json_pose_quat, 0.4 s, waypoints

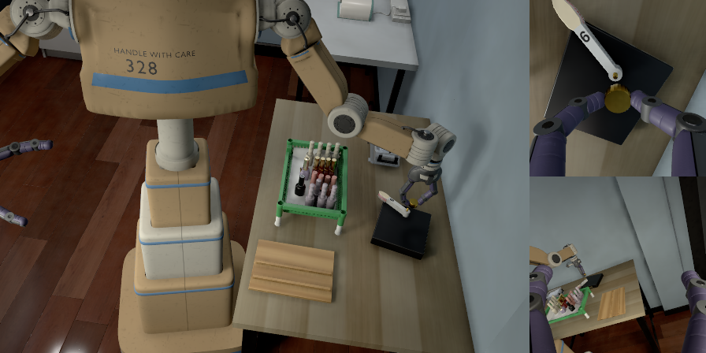R 427 -246 478, 23 97 -7, 87 -24 -43, 126, tips 0 -74 146, 0 74 147. L 187 679 102, 0 0 -100, 2 100 0, 22, tips 0 20 146, 0 -19 146. Base. Camera 1113 33 1123, -71 15 -69, 14 99 7
{"right": {"position": [0.427, -0.246, 0.478], "rotation": [0.531, -0.661, -0.315, -0.427], "gripper": 0.126, "thumb": [0.000, -0.074, 0.146], "index": [0.000, 0.074, 0.147]}, "left": {"position": [0.187, 0.679, 0.102], "rotation": [0.001, -0.011, -1.000, -0.001], "gripper": 0.022, "thumb": [0.000, 0.020, 0.146], "index": [0.000, -0.019, 0.146]}, "base": [0.000, 0.000, 0.000]}

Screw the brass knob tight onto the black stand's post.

{"right": {"rotation": [0.531, -0.660, -0.315, -0.428]}, "left": {"position": [0.182, 0.677, 0.097], "gripper": 0.007, "thumb": [0.000, 0.007, 0.141], "index": [0.000, 0.000, 0.140]}}
